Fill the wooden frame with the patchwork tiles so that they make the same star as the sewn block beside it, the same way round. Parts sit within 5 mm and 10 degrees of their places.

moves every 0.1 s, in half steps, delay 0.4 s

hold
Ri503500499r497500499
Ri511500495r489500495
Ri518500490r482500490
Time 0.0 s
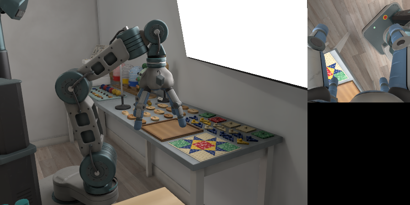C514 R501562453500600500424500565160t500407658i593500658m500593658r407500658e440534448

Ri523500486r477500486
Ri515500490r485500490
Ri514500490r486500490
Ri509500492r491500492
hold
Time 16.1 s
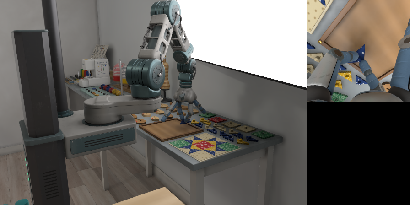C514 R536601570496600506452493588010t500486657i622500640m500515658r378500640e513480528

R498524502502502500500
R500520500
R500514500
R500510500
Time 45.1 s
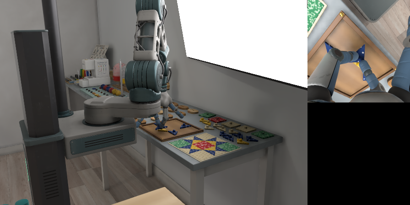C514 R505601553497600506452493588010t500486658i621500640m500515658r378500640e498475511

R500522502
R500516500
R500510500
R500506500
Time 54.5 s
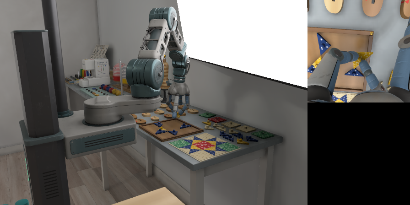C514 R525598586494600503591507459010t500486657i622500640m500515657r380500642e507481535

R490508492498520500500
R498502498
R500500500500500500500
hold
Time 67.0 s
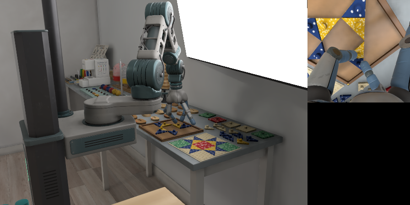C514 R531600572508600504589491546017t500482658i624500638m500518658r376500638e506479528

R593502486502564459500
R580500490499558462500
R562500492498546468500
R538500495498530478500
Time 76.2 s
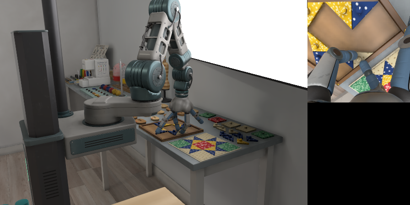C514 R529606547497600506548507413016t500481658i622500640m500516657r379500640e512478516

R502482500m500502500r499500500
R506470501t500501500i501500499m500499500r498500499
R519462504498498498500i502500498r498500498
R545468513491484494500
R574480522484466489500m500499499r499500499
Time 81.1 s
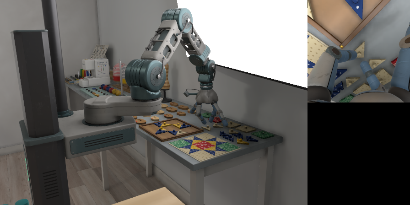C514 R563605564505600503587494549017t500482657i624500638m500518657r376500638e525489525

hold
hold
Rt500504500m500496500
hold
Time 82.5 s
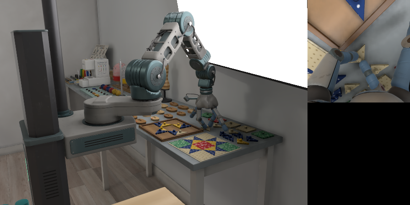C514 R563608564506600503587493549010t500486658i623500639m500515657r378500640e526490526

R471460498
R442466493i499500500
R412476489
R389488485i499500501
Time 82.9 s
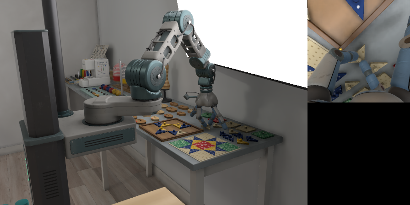C514 R563603564506600503587493549010t500486658i621500641m500515657r380500641e524487524

R377496483
R373500484e439474479
R375500484500502500500
R375500484i501500499
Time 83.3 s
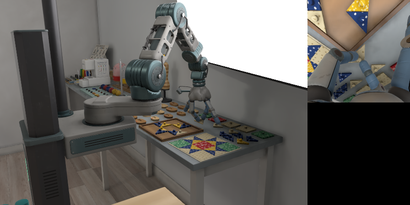C514 R546598562506600503587493549010t500486658i620500641m500515657r380500641e513479520

R379502485e451492479
R387504485498500502500e459500477
R407508486i499500500e464504485
R433516493e475508497
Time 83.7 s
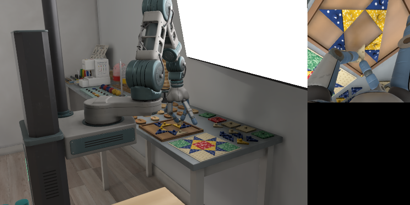C514 R522598558507600504587492548010t500486658i620500642m500515657r380500641e500474516

R461518498e485510505
hold
Ri501500500
R500500500
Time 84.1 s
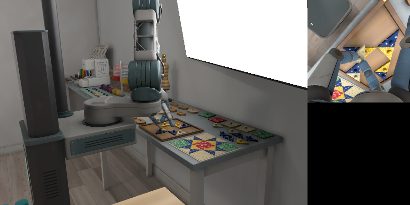C514 R500599556507600503588492548010t500486658i620500641m500515657r380500641e492475513

hold
R502506500
R505518503498502502500i501500499
R505524503
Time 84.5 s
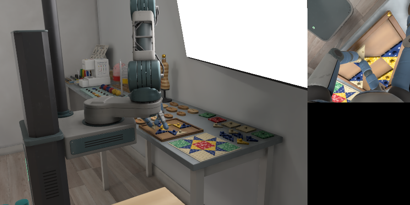C514 R497601556506600503588493548010t500486658i621500641m500515657r380500641e491475514

R502522502
R500516500
R500512500
R500506500
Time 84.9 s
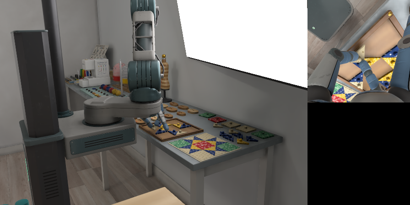C514 R498603556505600502588494547010t500486658i621500641m500515657r380500641e492477517

hold
Rt500501499
hold
hold
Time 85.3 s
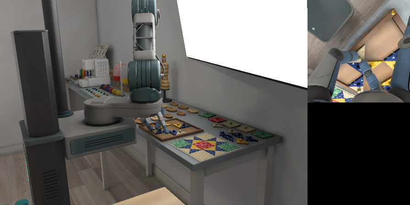C514 R498607556505600502588494547010t500486658i621500641m500515657r380500641e492478519

Rm500499500
Rt500500501m500499500
Rt500498500m500502500
Rt500497500m500503500
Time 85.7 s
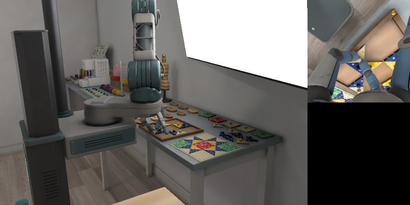C514 R498607556505600502588494547010t500486657i621500641m500515657r380500641e492478519

hold
Rt500498500i501500499m500501500r499500499
R500496500i502500498r497500498
R500486500r497500497
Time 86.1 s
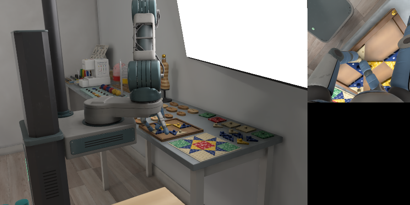C514 R498607556505600502588494547012t500485657i621500641m500516657r380500641e492478519

R504474501i502500498
R511464502
R530464506502502498500m500501500r499500499
R558474513503506493500
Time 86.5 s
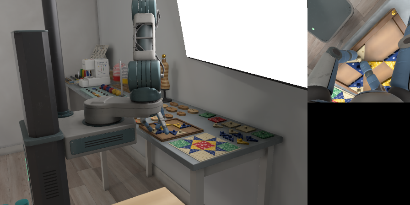C514 R498606556505600502588494547016t500482657i622500640m500518657r378500640e492478518

R587486518506510487500
R608494522507510482500
R619498524508512480500
R621500525510514480500
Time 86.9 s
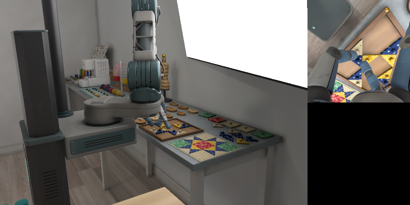C514 R502599557506600503588493546016t500482657i624500638m500518657r376500638e494475513

R621502525510512478500
R621502525508512478500
R621500527508512478500e536528526
R621500527508512478500e535530522
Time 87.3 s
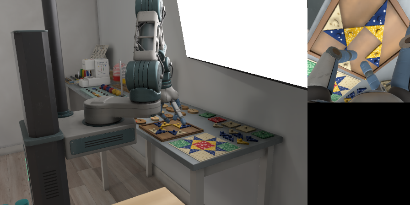C514 R528598562520598508590478537017t500482657i624500638m500518657r376500638e500477516

R615500524508512478500e536534528
R607502524506512478500
R590500521506510478500
R569500517505508483500
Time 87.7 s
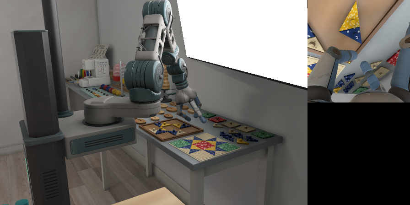C514 R551598567533594510589465529017t500482657i624500638m500518657r376500638e508483521

R543500512504506489500
R518500507
hold
hold
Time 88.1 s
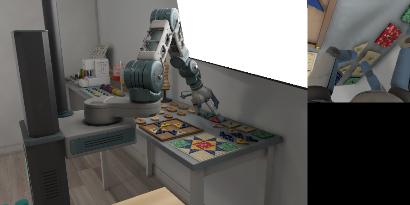C514 R573598571547588511585452520017t500482657i624500638m500518657r376500638e514489526

R500500500
R510510498
R528530497
R532536498
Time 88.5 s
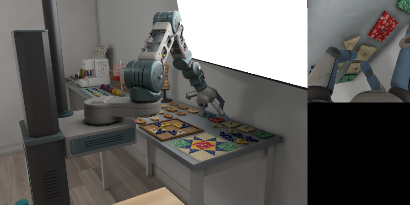C514 R576598573550586511584449518017t500482657i624500638m500518657r376500638e514490527

R518528498
R498514502
R485506507
R471502516
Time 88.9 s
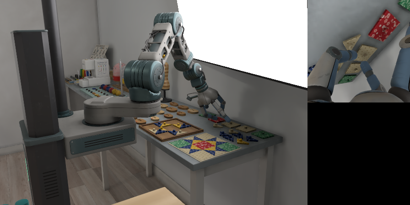C514 R581603572550586511584449518017t500482657i624500638m500518657r376500638e518493529

R452500526t500499501
R439500532
R438500535t500498501
R437500533
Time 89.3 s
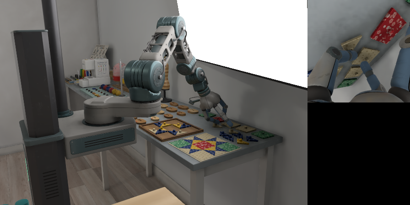C514 R580604573550586511584449518016t500483657i624500638m500518657r376500638e517494531

R437500533
R445500529
R458500525e474502515
R476496513e485502505
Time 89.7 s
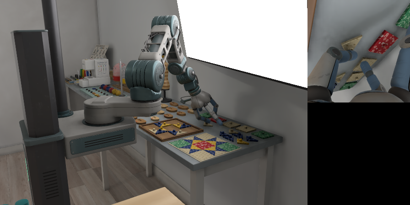C514 R567604580550586511584449518017t500483658i624500638m500518657r376500638e510493536

R491490504t500499500e493496497
R502484500499498504500e504488487
R504488499495492515500t500501500e518488478
R500488500491486528500
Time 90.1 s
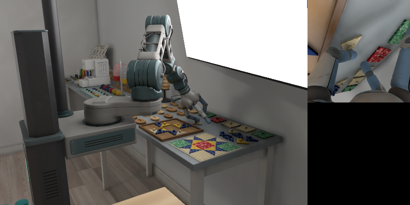C514 R556604585550586511584449518018t500482658i624500638m500518657r376500638e504492539

R496488501490480541500t500501500
R493490504485476548500
R491494506482474552500
R489498508481476549500
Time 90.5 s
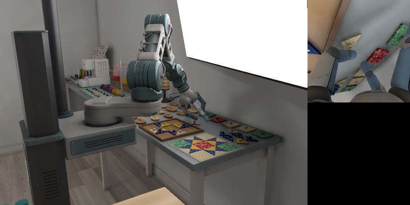C514 R556601585540591510588458524018t500482658i624500638m500518657r376500638e508490536

R491500506483480540500
R494498503487486527500
hold
hold
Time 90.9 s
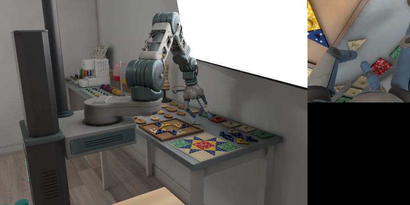C514 R553600586506600502590494543017t500482658i624500638m500518657r376500638e518492536

hold
hold
R498518498500502500500
R496534499500504500500
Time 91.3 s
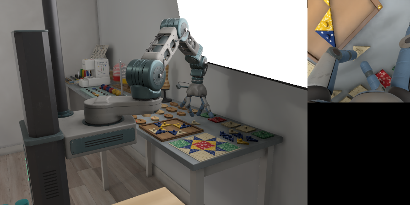C514 R552600586494600496587507548017t500482658i624500638m500518657r376500638e522496539

R498538500500504500500
R500530500
R500520500
R500512500
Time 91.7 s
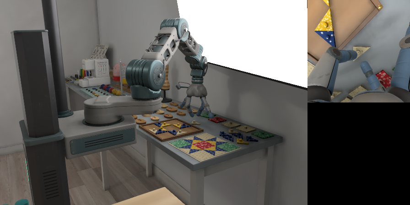C514 R552603586494600497588507547017t500482658i624500638m500518657r376500638e523497539

hold
hold
Rt500506500m500495500
hold
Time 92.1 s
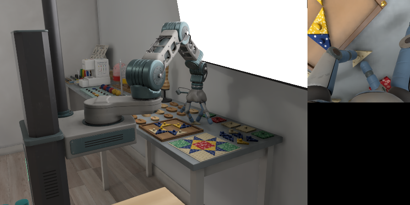C514 R552608586494600496588507546017t500482658i624500638m500518657r376500638e524499541

Rt500501500m500495500
Rt500500499m500499500
Rt500502499i499500500m500499499r501500501
Ri499500501
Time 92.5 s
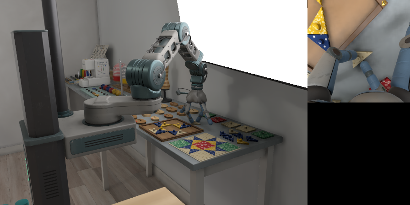C514 R552608586494600497588507546012t500485658i624500638m500517658r376500638e524499541

Ri498500502r502500501
R500500500i498500502r501500501
R500494500r502500502
R500484500m500498499r502500502
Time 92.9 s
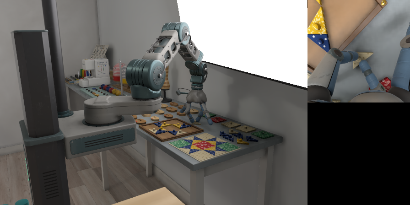C514 R552608586494600497588507546010t500487658i623500639m500515657r377500639e524499541

R496472499
R492462500r500500499
R476460501500486500500
R449466502500460500500i499500501r501500500
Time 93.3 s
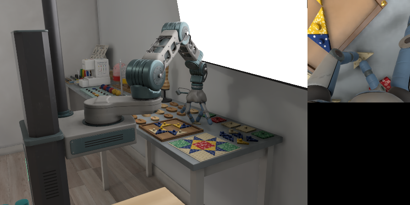C514 R552606586494600497588507546010t500487658i621500641m500516658r379500641e523499541

R423478503500430500500
R405488502500408500500r499500500e448480494
R396496502500398500500i501500499r499500500e444484495
R392498501498394500500r500500501
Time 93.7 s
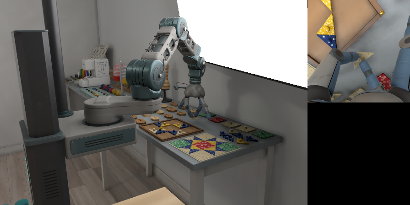C514 R546599586495600496582507557010t500487658i621500641m500516658r379500640e519493538

R394502502498394500500
R401504505498398500500r500500499
R421508501500412502500
R445516501500430502500
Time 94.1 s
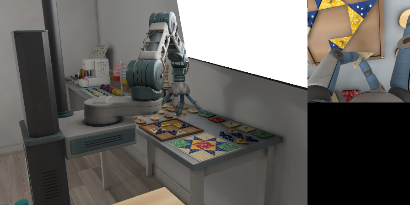C514 R522598587500600493514507599010t500487658i621500641m500516658r379500641e507488537

R467516500498454502500
R486510501498480500500
R496502501500496500500
hold
